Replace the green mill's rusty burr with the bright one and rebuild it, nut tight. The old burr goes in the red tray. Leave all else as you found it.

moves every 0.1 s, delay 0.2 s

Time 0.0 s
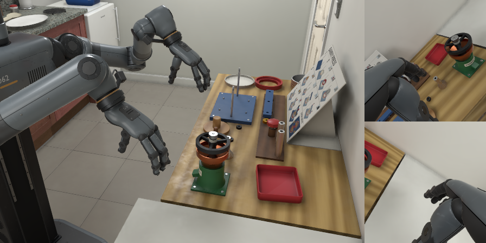C531 R478622414500600500588500453096t517487622i529606624m506607625r482607621e381599383 L505617510501600500412501548096t517513622i529394623m506393625r482393621e452624588

hold
R500498500 L500498500
R500493500e500493500 L500493500e500493500
R500486500e500485500 L500486500e499485500
R499479500e500479500 L499479500e499479501
R499474500e500477500 L499475500e501476500
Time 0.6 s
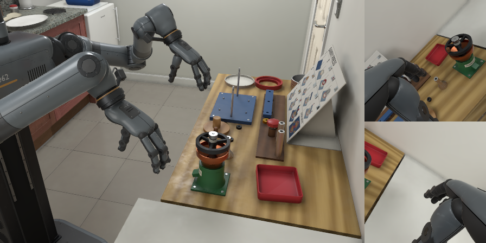C531 R479620414500600500588500453096t517487622i529606624m506607625r482607621e381598383 L506615510501600500412501548096t517513622i529394623m506393625r482393621e452623587

R500472500e501475500 L500472500e503475499
R500476500e501478500 L500476500e501478499
R500479500e500479500 L500479500e500480500
R500479500e500479500 L500479500e500480500
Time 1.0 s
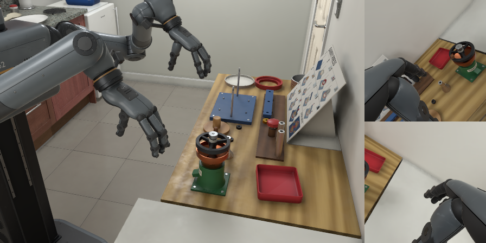C531 R479609414500600500588500453096t517487622i529606624m506607625r482607621e381588384 L505604510501600500412501548096t517513622i529394623m506393625r482393621e452613587

R500479500e500480500 L500479500e500480500
R499481500e500480500 L499480500e499480500
R500479500e500479500 L500479500e499479500
R500478500e500477500 L500478500e500478500
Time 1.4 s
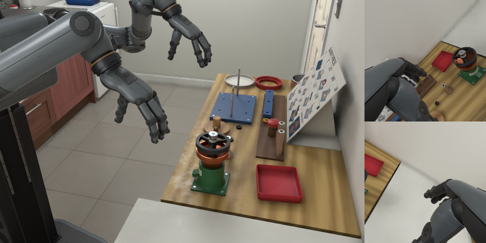C531 R479600414500600500588500453096t517487622i529606624m506607625r482607621e381579384 L505595510501600500412501548096t517513622i529394623m506393625r482393621e453604587

R500478500e500478500 L500478500e500478500
R499482500e499480500 L500482500e498480501
R500487500e499484499 L500487500e497484502
hold
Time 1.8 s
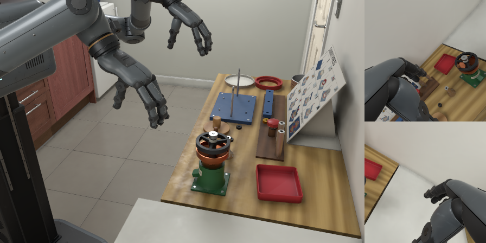C531 R479591414500600500588500453096t517487622i529606624m506607625r482607621e381570384 L506586510501600500412501548096t517513622i529394623m506393625r482393621e453595587

hold
R500500500 L500500500
hold
hold
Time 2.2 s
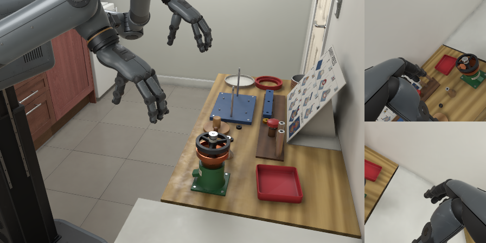C531 R478589414500600500588500453096t517487622i529606624m506607625r482607621e381566383 L505584510501600500412501548096t517513622i529394623m506393625r482393621e452591588

hold
B500500504
B500500513
B501500524
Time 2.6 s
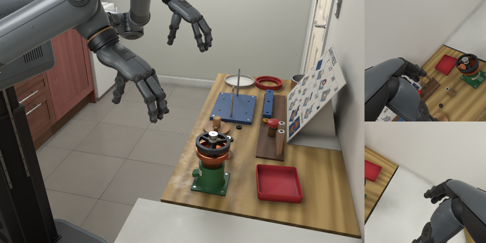C531 R478589414500600500588500453096t517487622i529606623m506607625r482607621e381566383 L505584510501600500412501548096t517513622i529394623m506393625r482393621e452591588

R501500502 L500500502 B501500535
B502500544
B502500552
R500499502 L500500502 B502500559
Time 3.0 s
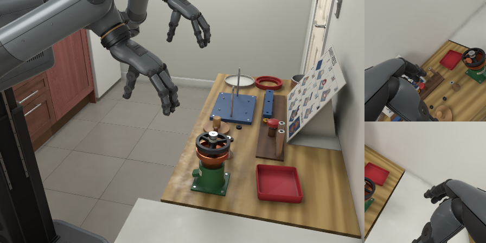C531 R485589424500600500592500460096t517487622i529606624m506607625r482607621e389566385 L505584521501600500409501541096t517513622i529394623m506393625r482393621e447591593

B502500565
B502500571
R500500501 B503500576
B503500580
